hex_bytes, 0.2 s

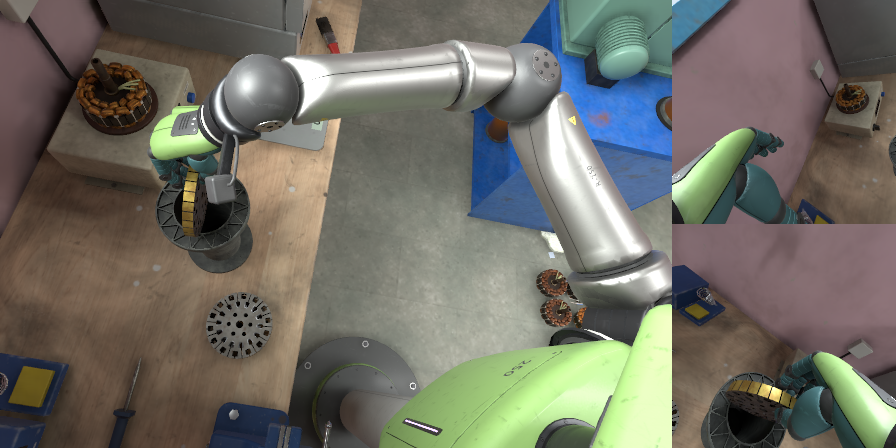R -137 530 263, 0 100 -2, -99 0 16, 6, tips 10 34 124, 26 53 124, 5 58 124, -11 59 121, -28 56 109. L -319 345 102, 0 100 0, 70 0 -71, 96, tips 15 12 123, 21 -106 124, 4 -106 125, -13 -107 122, -28 -104 102. Camera 823, 12 93 36, 99 -13 0

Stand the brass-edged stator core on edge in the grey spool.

7FD800845800800800FFF8218107FB80782B81D80281180E8008008008008008007FF801800800800800000800800800800800800800800800800800800800800800
